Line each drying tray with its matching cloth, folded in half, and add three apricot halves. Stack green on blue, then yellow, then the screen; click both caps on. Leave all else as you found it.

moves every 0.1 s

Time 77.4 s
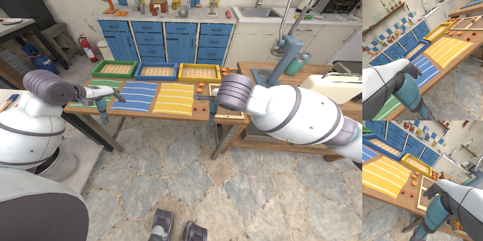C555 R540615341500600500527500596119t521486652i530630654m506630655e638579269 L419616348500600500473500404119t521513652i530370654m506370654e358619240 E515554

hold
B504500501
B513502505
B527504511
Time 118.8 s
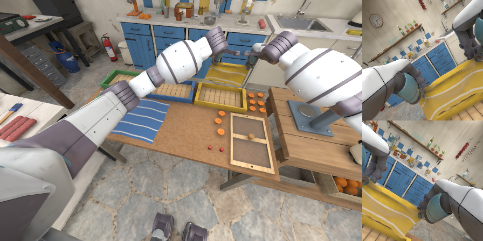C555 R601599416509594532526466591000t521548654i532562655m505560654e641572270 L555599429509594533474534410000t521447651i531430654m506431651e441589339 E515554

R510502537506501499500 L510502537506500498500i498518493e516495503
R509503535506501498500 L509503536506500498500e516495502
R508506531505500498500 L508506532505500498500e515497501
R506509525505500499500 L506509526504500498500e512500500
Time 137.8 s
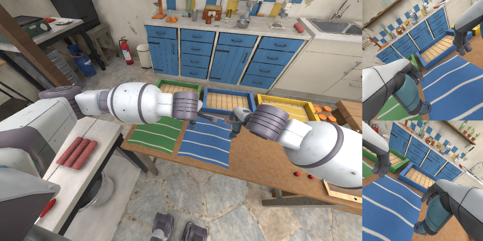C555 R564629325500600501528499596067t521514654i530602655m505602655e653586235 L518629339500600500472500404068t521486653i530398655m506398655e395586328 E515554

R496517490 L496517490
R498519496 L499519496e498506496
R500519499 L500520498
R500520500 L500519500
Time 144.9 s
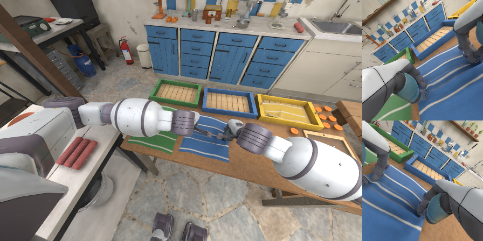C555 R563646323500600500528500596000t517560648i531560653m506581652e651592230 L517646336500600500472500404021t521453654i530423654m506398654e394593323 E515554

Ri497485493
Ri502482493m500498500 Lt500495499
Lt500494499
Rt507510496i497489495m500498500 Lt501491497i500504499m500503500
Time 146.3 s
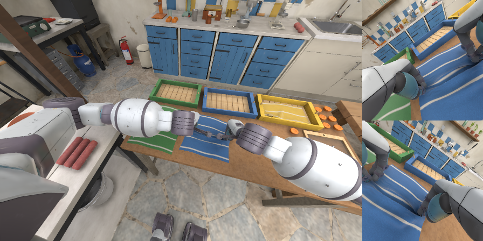C555 R563646323500600500528500596000t514563647i528555652m506577652e651592230 L517646336500600501472501404002t521439651i530425654m506409652e393594323 E515554

hold
R500498500 L500499500
R500496500 L500497500t504479490
R500493500 L500494500i499519493m500501500
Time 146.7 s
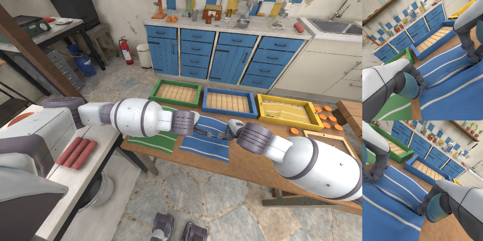C555 R562645322500600500528500596000t515563647i530554652m506577652e651592230 L516645336500600501472501404001t520439651i530425654m506410652e393593323 E515554

R500492500i498488494 L500492500499500500500
R500491500 L501491500
R500492500500500499500 L501492500
R500493500t506485506i499506503m500504503 L500493500
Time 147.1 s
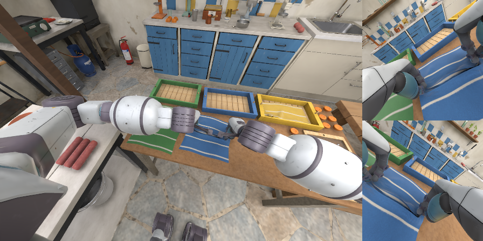C555 R563642322500600500528500596000t515563647i530554652m506577652e651591231 L517642336500600500472500404000t520438650i531425654m506411652e394592324 E515554

R500495500t506489506m500501503 L500495500
Rt506490505i500509502m500498501
Ri500509503m500495500
Rm500495500
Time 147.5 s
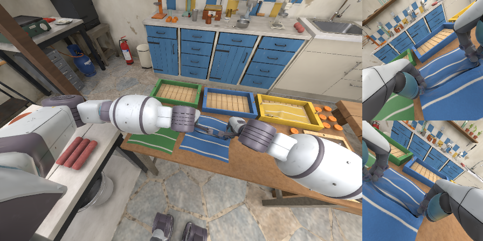C555 R563641322501600500528500596000t515561649i530558652m506576655e651591231 L517641336500600500472500404000t519438650i531425654m506411652e394592324 E515554

R500500500t505484504i501512503m500494500 L500500500
Rt504480504i502517503m500499500
Rt504480502m500504499 L500499500
Rt503484501i501516501m500509500
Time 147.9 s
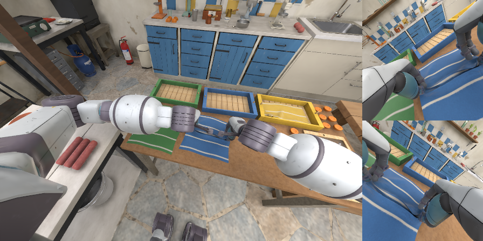C555 R563641322501600500528500596013t518541652i531574655m506576654e652591231 L517641336500600500472500404000t519438650i531425654m506411652e394592324 E515554

Rt502487500i500513500m500510500
Rt502488501i499513500m500510500
Rt501491500i499509500m500508500
hold
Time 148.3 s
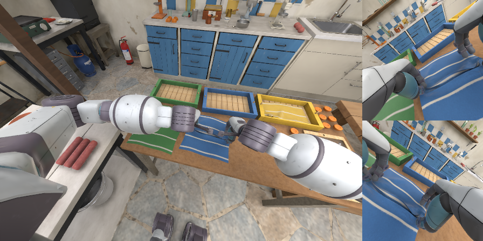C555 R563641322501600500528500596041t521528653i530589655m506588654e652591231 L517641336500600500472500404000t519438650i531425654m506411652e394592324 E515554

Rt501498500
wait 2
R500499500 L500498500
R501499499 L499496500
L499494500
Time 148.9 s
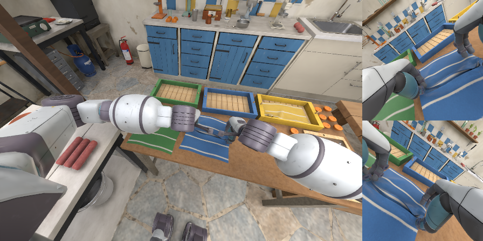C555 R563641322501600500528500596043t521526653i530590655m506589655e652591231 L517640336500600500472500404000t519438650i531425654m506411652e394592324 E515554

R501499499 L499494500
R501498500 L500494500
R501498500 L500495500
R501499499 L500495500
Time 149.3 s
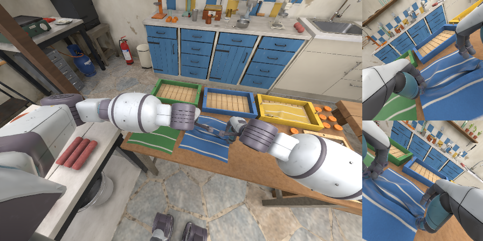C555 R563640322501600500528500596043t521526653i530590655m506589655e652590231 L516637336500600500472500404000t519438650i531425654m506411652e394591325 E515554

R501499499 L500495500
R502499499 L499494500
L499494500
R501498500 L499494500
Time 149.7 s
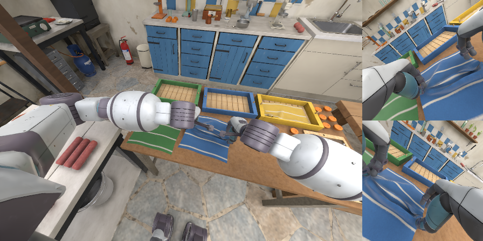C555 R564640322501600500528500596043t521526653i530590655m506589655e652590230 L516635336500600500472500404000t519437650i531425654m506411652e394590325 E515554

R501498500 L500495500
L500495500
R501500499500500501500 L500496500
hold
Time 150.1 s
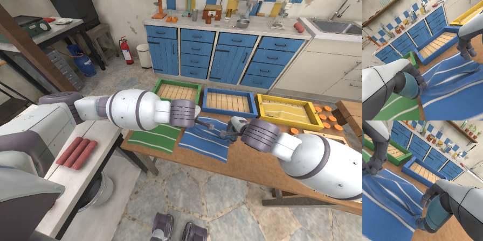C555 R564639322500600500528500596043t521526653i530590655m506589655e653589230 L516633336500600500472500404000t519437650i531425654m506411652e394589326 E515554

L500499501
R500499500
hold
hold
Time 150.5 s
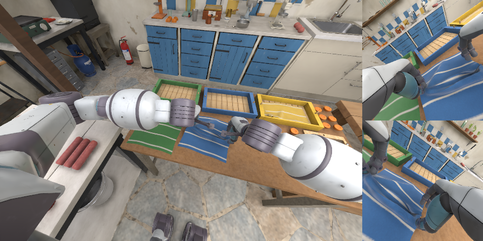C555 R564639321500600500528500596043t521526653i530590655m506589655e653589230 L516633336500600500472500404000t519437650i531425654m506411652e394589326 E515554

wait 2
R499501500
R499503500
R498506500
R497508500
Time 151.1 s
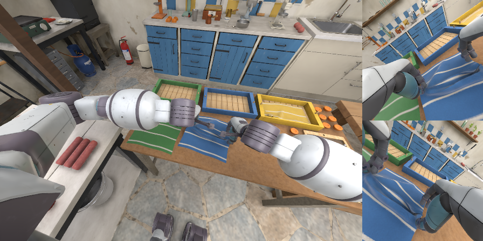C555 R563641321500600500528500596043t521526653i530590655m506589655e652590230 L516633336500600500472500404000t519437650i531425654m506411652e394589326 E515554

R497510500
R497510500
R498508499
R498504499
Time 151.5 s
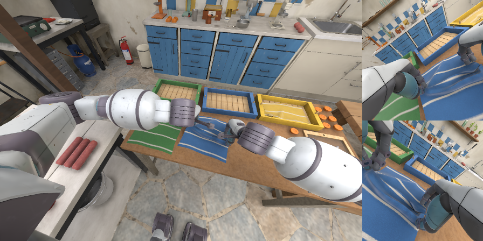C555 R562644321500600500528500596043t521526653i530590655m506589655e651592230 L516633336500600500472500404000t519437650i531425654m506411652e394589326 E515554

R499502500
hold
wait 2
R500501500
R500504499500500499500
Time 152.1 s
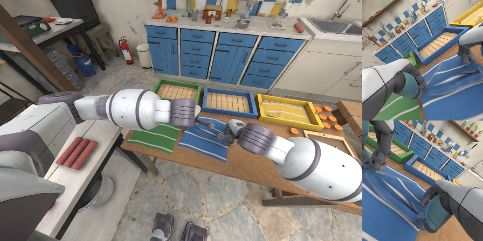C555 R562644322500600500528500596043t521526653i530590655m506589655e651592230 L516633336500600500472500404000t519437650i531425654m506411652e394589326 E515554

R501505499
R500504500
R500502501
R500502500
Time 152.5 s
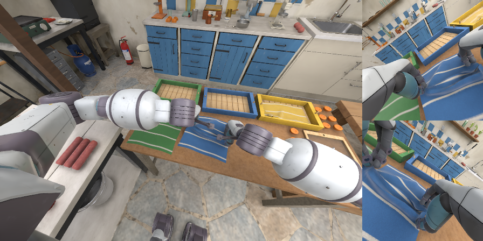C555 R562646321501600500528500596043t521526653i530590655m506589655e651593230 L516633336500600500472500404000t519437650i531425654m506411652e394589326 E515554

R500502500
R500502500i499499499
hold
L500500500
hold
Rt500500501
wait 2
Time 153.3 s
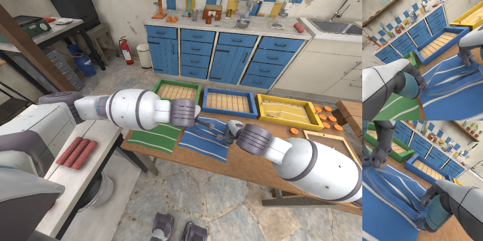C555 R562646322500600500528500596042t521527654i529589654m506589655e651593230 L516633336500600500472500404000t519437650i531425654m506411652e394589326 E515554

hold
Rt500498500i500502501m500501500
Rt500494500i500506501m500505500
Rt500489500i500508500m500508500
Rt501485500i500510500m500510500
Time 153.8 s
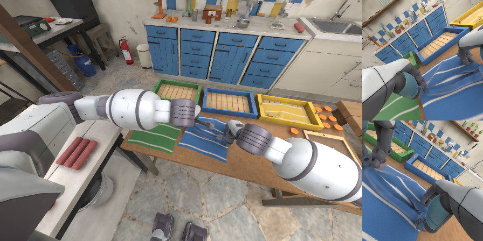C555 R562646322500600500528500596052t521523653i529595655m505596655e651593230 L516633336500600500472500404000t519437650i531425654m506411652e394589326 E515554

R500501499t501480499i500512500m500511500
Rt501480499i500509500m500510500
R500502499t500485499i500506500
Rt500493500i500504500m500502500
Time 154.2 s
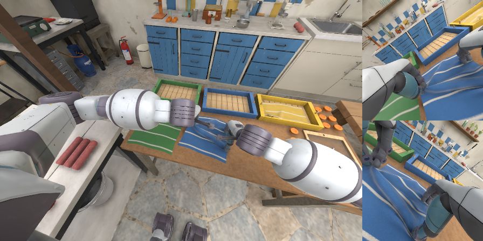C555 R562646321501600500528500596084t522501653i529604655m505606654e651593230 L516633336500600500472500404000t519437650i531425654m506411652e394589326 E515554

Rt500502501i500501500
R501501501t500511501i500496500m500497500
Rt500519500i500491499m500495499
Rt500524499i500487499m500493499
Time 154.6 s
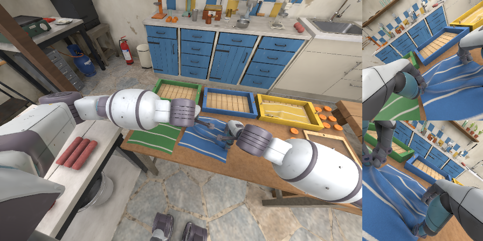C555 R562646321500600500528500596069t522511653i529598654m505602654e651593229 L516633336500600500472500404000t519437650i531425654m506411652e394589326 E515555

R500502500t500518499m500494499
Rt500511499i500494500m500493500
R500501501t500495500i500507501m500501501
Rt500489501i500513501m500506501
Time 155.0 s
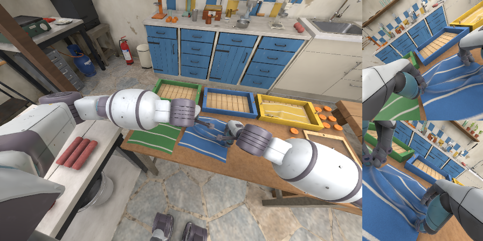C555 R562646321500600500528500596056t521520653i529594654m505598654e651593229 L516633336500600500472500404000t519437650i531425654m506411652e394589326 E515554

Rt500485500i501518500m500510500
R501502500t500492500i501516499m500509500
Rt500496500i500511499m501507500
Ri500501500
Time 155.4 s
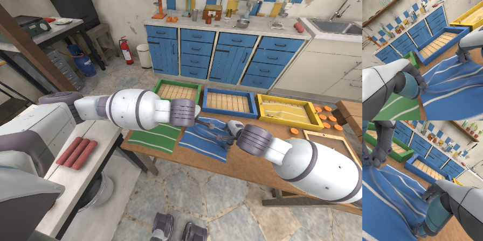C555 R563646321501600500528500596079t522510653i530612654m506607654e651593229 L516633336500600500472500404000t519437650i531425654m506411652e394589326 E515554

Ri500496501
Ri500495501m500502501
hold
Ri500498500
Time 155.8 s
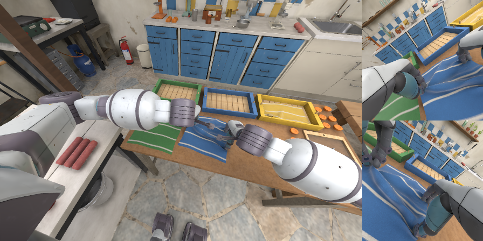C555 R563646321501600500528500596078t522509653i530607655m506608654e651593229 L516633336500600500472500404000t519437650i531425654m506411652e394589326 E515554

Rm499501501
hold
Rt499493499i500505500m499506500
R500502500t499489499i500508500m500511500
Rt500485499i500511500m500516500
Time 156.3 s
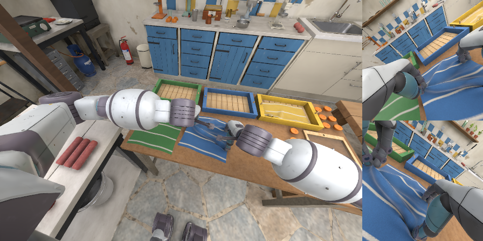C555 R562646321501600501528499596091t521501653i530613655m506612654e651593229 L516633336500600500472500404000t519437650i531425654m506411652e394589326 E515554

Rt500493500m500516500
Rt501499501m500513500
hold
hold
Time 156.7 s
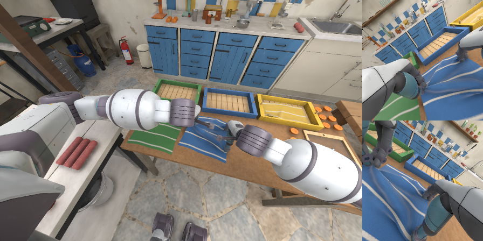C555 R562646321501600501528499596104t521497653i530618655m506624655e651594229 L516633336500600500472500404000t519437650i531425654m506411652e394589326 E515554

Rt500504500i500499500m500501500
Rt500509501i500495501m500495500
Rt500515501i500491501m500492500
Rt501515501i500491501m500491500
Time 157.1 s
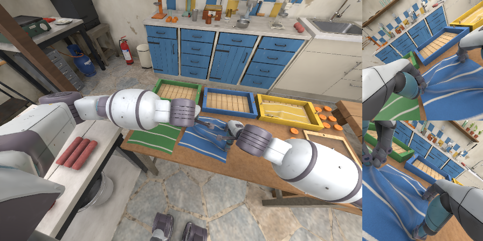C555 R562646321501600500528500596091t521504654i530612656m506620654e651593229 L516633336500600500472500404000t519437650i531425654m506411652e394589326 E515554

Rt501511500i500495500
Rt500505500
Rt500502499i500499499m500498500
Rt500501499m500498500
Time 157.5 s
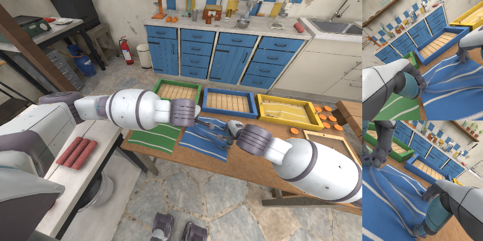C555 R562646321500600500528500596084t522508654i530610655m506615654e651593229 L516633336500600500472500404000t519437650i531425654m506411652e394589326 E515554

Rt500501500
R500501500i500498500m500497500
Rt500501500
Ri500499500
hold
R500500500
R500498500
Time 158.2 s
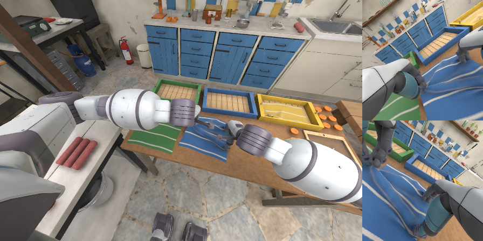C555 R562646321501600500528500596082t522508653i530609655m506612654e651593229 L516633336500600500472500404000t519437650i531425654m506411652e394589326 E515554

R500496500
R500492500
R499490499500500501500t500495500i500504500m500501500
R499490499t500492500i500507500m500504500
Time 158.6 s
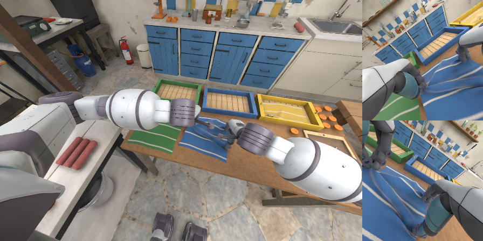C555 R562644321500600500528500596083t522508653i530609655m506612654e651593230 L516633336500600500472500404000t519437650i531425654m506411652e394589326 E515554

R499493500t500490500i500509500m500507500
R500496501m500505500
hold
hold
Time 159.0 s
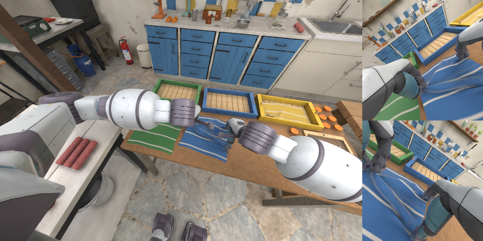C555 R562642321500600500528500596100t521497653i530618655m506618654e651592230 L516633336500600500472500404000t519437650i531425654m506411652e394589326 E515554

hold
Rt500502500i500499500m500498500
Rt500505500i500496500m500495500
Rt500508500i500492500m500491500
Rt500510500i500490500m500490500
Rt500511500i500490500m500489500
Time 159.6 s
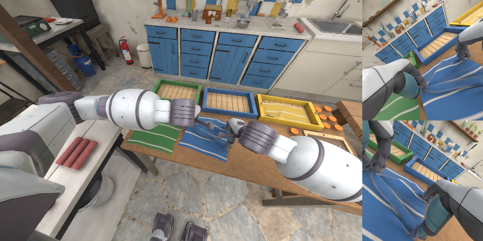C555 R562642321500600500528500596083t522506653i530610655m506609654e651592230 L516633336500600500472500404000t519437650i531425654m506411652e394589326 E515554

Rt500511500i500490500m500489500
Rt500510500i500490500m500489500
Rt500510500i500489500m500490500
Rt500509500i500489500m500490500
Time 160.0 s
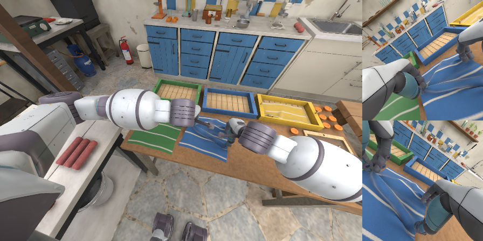C555 R562642321500600500528500596057t522519653i530597655m506595654e651592230 L516633336500600500472500404000t519437650i531425654m506411652e394589326 E515554

Rt500509500i500489500m500489500
Rt500509500m500495500
Rt500509500i500494500m500495500
Rt500501500m500498500
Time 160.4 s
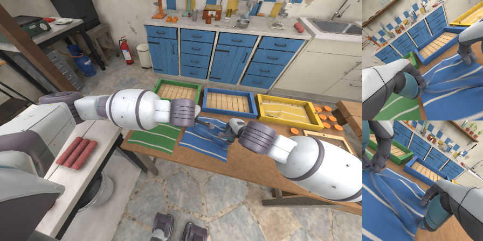C555 R562642321500600500528500596035t522530653i530585655m506586654e651592230 L516633336500600500472500404000t519437650i531425654m506411652e394589326 E515554

Rt500509498i500490498m500494499
Rt499502500i500498500m500498500
Rt500504499i500497499
Rt501510498i500495499m500497499
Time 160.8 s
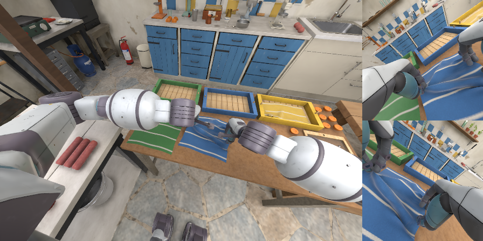C555 R562642321500600500528500596026t521534653i530580654m506582654e651592230 L516633336500600500472500404000t519437650i531425654m506411652e394589326 E515554

Rt500499500i500502500m500501500
hold
Ri500505501m500502501
hold
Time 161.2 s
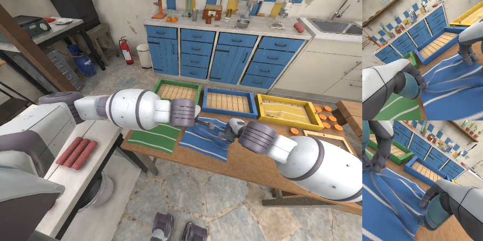C555 R562642321500600500528500596028t521534653i530582654m506583655e651592230 L516633336500600500472500404000t519437650i531425654m506411652e394589326 E515554

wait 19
R500501500
R500503500
R500507501
R501509502
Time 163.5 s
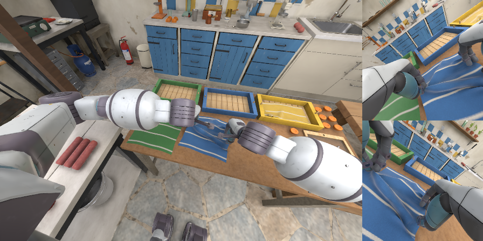C555 R562643321500600500528500596028t521534653i530582654m506582655e651593230 L516633336500600500472500404000t519437650i531425654m506411652e394589326 E515554

R501510502
R500508501
R500506500
R500504500
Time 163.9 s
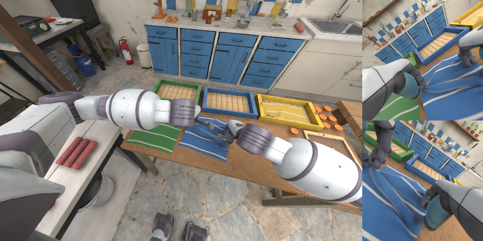C555 R562646322500600500528500596028t521534653i530582654m506582655e651594229 L516633336500600500472500404000t519437650i531425654m506411652e394589326 E515554

R500503500
hold
hold
Rt500500501
R500502500
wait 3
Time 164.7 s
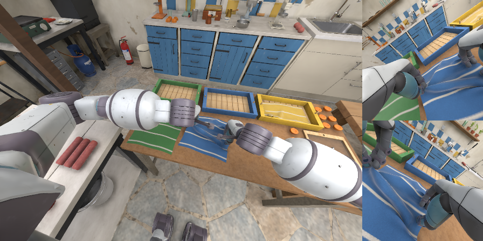C555 R562646322500600500528500596028t521534654i530582654m506582655e651594229 L516633336500600500472500404000t519437650i531425654m506411652e394589326 E515554

Rt500505500i500497500m500496500
Rt500506500i500496500m500495500
Rt500507500i500495500m500495500
R501502500t501508499i500495500m500495500
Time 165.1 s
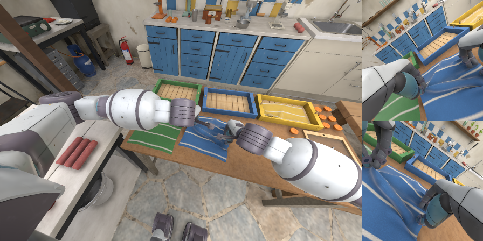C555 R562646322500600500528500596021t521536654i530577655m506577655e651594230 L516633337500600500472500404000t519437650i531425654m506411652e394589326 E515554

Rt501509499i500495500m500495500
Rt500509499i500495500m500495500
Rt500507499i500495500m500494500
Rt500506500i500495500m500494500
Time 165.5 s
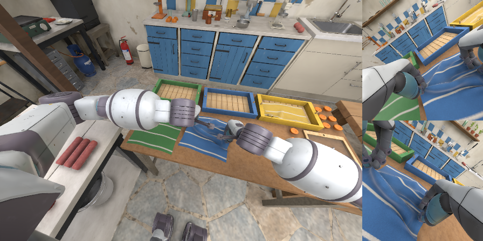C555 R562646322500600500528500596007t521543654i530571655m506571655e651594229 L516633336500600500472500404000t519437650i531425654m506411652e394589326 E515554

Rt500506500i500495500m500494500
Rt500506500i500494500m500494500
Rt500508499i500494500m500494500
Rt500509499i500493500m500494500
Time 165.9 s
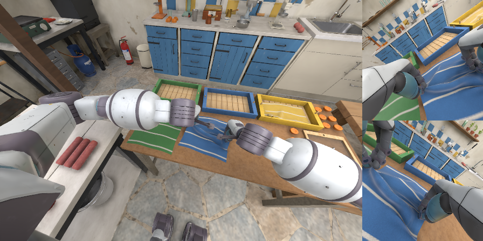C555 R562646322500600500528500596000t521548654i530566655m506564655e651594229 L516633336500600500472500404000t519437650i531425654m506411652e394589326 E515554

Rt501510497i500495498m500497498
Rt502520493i499488495m500494496
Rt503531488i498482492m501490495
R501502500t504535486i499481491m501490495
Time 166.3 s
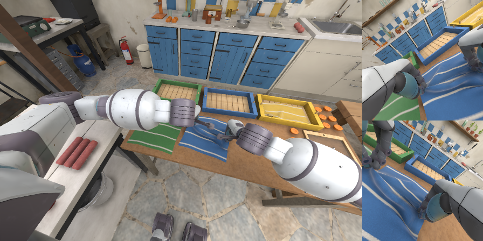C555 R562646322499600500528500596000t519549654i527562654m506561654e651594229 L516633336500600500472500404000t519437650i531425654m506411652e394589326 E515554

Rt505534486
R501503499
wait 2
R501502499
hold
